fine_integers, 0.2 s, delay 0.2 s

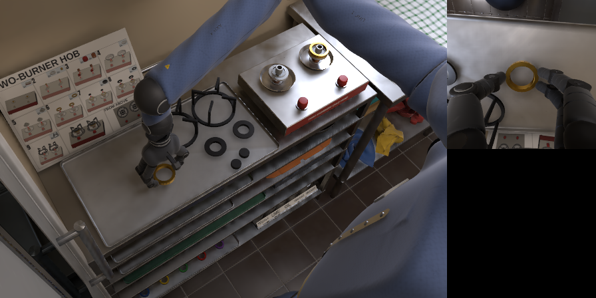R 686 85 53, 0 0 -100, 20 98 0, 60, tips 0 -42 177, 15 40 178, -15 40 178. Base. Camera 143 457 1229, 34 -40 -85, -71 -70 4
68552,8500,5322,3079,31229,48,6008,0,-4223,17653,1517,4035,17790,-1517,4035,17797,0,0,0

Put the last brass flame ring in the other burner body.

68541,6111,8679,3078,31227,47,4525,0,-3409,17461,1517,3380,17704,-1517,3367,17711,-2,0,2
